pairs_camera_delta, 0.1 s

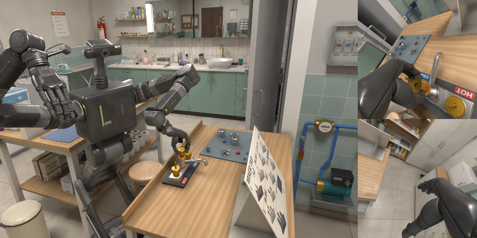R -357 -25 741, 4 93 38, 72 23 -65, 96, tips 15 -12 123, 21 106 124, 4 106 125, -13 107 122, -28 104 102. L 12 154 1167, 9 91 40, -87 27 -42, 28, tips 15 -26 124, 24 -69 125, 6 -69 125, -10 -43 56, -22 -42 51. Base. Camera 703, -4 -93 -37

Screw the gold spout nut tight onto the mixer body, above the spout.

R: position x=+0 y=+0 z=+0 | L: position x=+0 y=+7 z=+3 rotation rx=+0.1 ry=-0.2 rz=+0.2 grip=-14 thumb thumb_x=+1 thumb_y=-19 thumb_z=-5 index index_x=-1 index_y=+9 index_z=-2 middle middle_x=+0 middle_y=+10 middle_z=-3 ring ring_x=+0 ring_y=+1 ring_z=+0 little little_x=+1 little_y=+1 little_z=+0 | base forward=+0 left=+0 turn_left=+0.0
